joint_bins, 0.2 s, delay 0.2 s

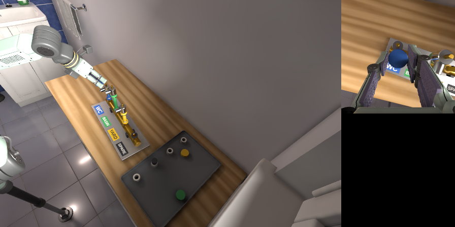R joints -97 99 56 128 85 92 -51, 607 209 205, 48 15 -87, 30 -95 1, 34. Torso joints 586. Base. Camera 460 -422 688, 46 47 -75, 78 -62 10

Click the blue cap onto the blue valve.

132 128 133 123 132 126 128 0 128 128 128 128
